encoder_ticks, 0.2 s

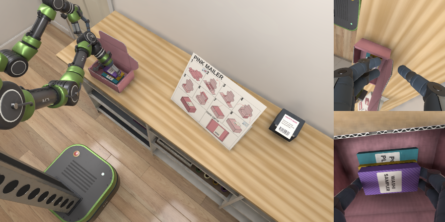R joints -31 31 56 -39 -101 -59, 604 0 52, 16 0 -99, 0 100 0, 90, tips 0 -52 145, 12 54 146, -12 54 147. L joints 2 22 93 6 -78 -158, 651 188 192, -1 -33 -94, 96 27 -11, 30, tips 0 24 145, 12 -23 146, -12 -24 147. Torso joints 728. Base. Camera 104 -732 1117, 38 27 -88, 57 -82 0
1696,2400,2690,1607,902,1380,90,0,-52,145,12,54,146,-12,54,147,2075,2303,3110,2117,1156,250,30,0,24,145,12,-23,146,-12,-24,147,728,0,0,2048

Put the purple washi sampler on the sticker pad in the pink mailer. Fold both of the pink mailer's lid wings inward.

1696,2402,2673,1609,915,1389,75,0,-36,145,12,41,146,-12,40,148,2083,2311,3106,2145,1175,205,30,0,24,146,12,-23,147,-12,-23,147,728,0,0,2048
